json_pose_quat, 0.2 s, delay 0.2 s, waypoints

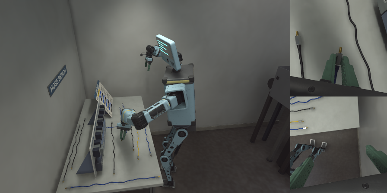R 356 -365 429, 14 7 -99, 44 -90 0, 110. L 406 383 64, 2 51 -86, 100 -5 0, 14. Base. Camera -14 1429 1085, 19 -85 -49, -98 -22 1
{"right": {"position": [0.356, -0.365, 0.429], "rotation": [0.017, -0.971, -0.227, -0.074], "gripper": 0.110}, "left": {"position": [0.406, 0.383, 0.064], "rotation": [0.182, -0.698, -0.666, -0.190], "gripper": 0.014}, "base": [0.000, 0.000, 0.000]}

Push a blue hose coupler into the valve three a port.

{"left": {"position": [0.449, 0.356, 0.081], "rotation": [0.137, -0.832, -0.489, -0.225], "gripper": 0.000}}
